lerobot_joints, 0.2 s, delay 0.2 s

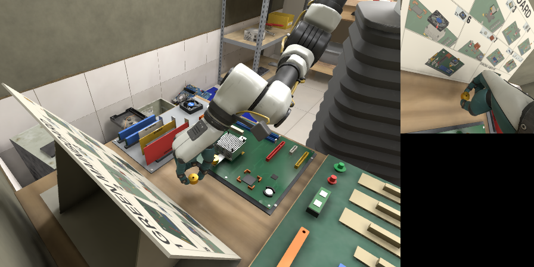R joints 20 18 69 -9 -61 45, 525 -443 33, 0 -1 -100, 72 -70 0, 7, tips 15 32 124, 16 63 125, 6 45 63, -10 41 57, -22 41 51. Torso joints 440. Base. Camera 848 -298 441, -72 -29 -62, -38 92 1
{"j1.pos": 19.8, "j2.pos": 17.5, "j3.pos": 69.2, "j4.pos": -9.0, "j5.pos": -61.4, "j6.pos": 44.6, "grip.pos": 7, "thumb_x.pos": 14.8, "thumb_y.pos": 32.3, "thumb_z.pos": 124.1, "index_x.pos": 15.6, "index_y.pos": 63.1, "index_z.pos": 125.2, "middle_x.pos": 6.4, "middle_y.pos": 45.0, "middle_z.pos": 62.7, "ring_x.pos": -9.5, "ring_y.pos": 41.3, "ring_z.pos": 56.6, "little_x.pos": -21.6, "little_y.pos": 40.9, "little_z.pos": 51.1, "t1.pos": 439.5, "forward.pos": 0.0, "left.pos": 0.0, "turn_left.pos": 0.0}

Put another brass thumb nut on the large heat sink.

{"j1.pos": 11.2, "j2.pos": 23.9, "j3.pos": 83.5, "j4.pos": 7.8, "j5.pos": -61.1, "j6.pos": 25.6, "grip.pos": 0, "thumb_x.pos": 16.8, "thumb_y.pos": 49.2, "thumb_z.pos": 118.6, "index_x.pos": 18.0, "index_y.pos": 47.2, "index_z.pos": 119.8, "middle_x.pos": 6.4, "middle_y.pos": 44.6, "middle_z.pos": 62.8, "ring_x.pos": -10.1, "ring_y.pos": 42.3, "ring_z.pos": 56.0, "little_x.pos": -21.6, "little_y.pos": 41.9, "little_z.pos": 51.1, "t1.pos": 439.5, "forward.pos": 0.0, "left.pos": 0.0, "turn_left.pos": 0.0}
